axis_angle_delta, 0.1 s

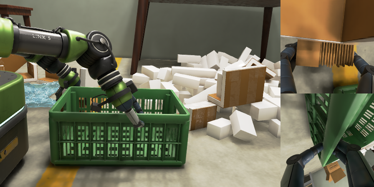R 564 121 152, 47 47 -75, -27 88 38, 5, tips 0 -16 144, 12 6 146, -12 6 146. L 288 524 71, 6 40 -91, 99 -16 0, 103, tips 0 57 145, 12 -62 147, -12 -62 147. Camera 544 -576 419, 3 96 -26, 100 -2 5

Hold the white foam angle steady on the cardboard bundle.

right position: -1.1 4.5 0.1; rotation: 0.89 -0.22 0.41 0.3; gripper: 0.0; thumb: 0.0 2.2 -1.1; index: 0.0 -1.8 -0.9; middle: 0.0 -1.7 -0.9
left position: -0.4 4.8 0.1; rotation: 0.06 -0.39 0.92 0.2; gripper: 8.8; thumb: 0.0 -2.9 -0.1; index: 0.0 2.5 0.1; middle: 0.0 2.4 0.2
